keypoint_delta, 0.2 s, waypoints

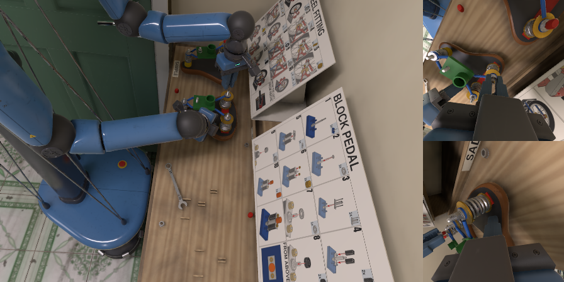R 85 802 556, 35 76 55, -40 65 -65, 0. L 132 714 665, 0 100 0, 88 0 47, 12. Base. Camera 865, 9 85 52, 99 -11 0

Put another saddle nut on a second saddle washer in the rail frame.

R500503500500498503497503497 L505501492495501496505501503 B500500500
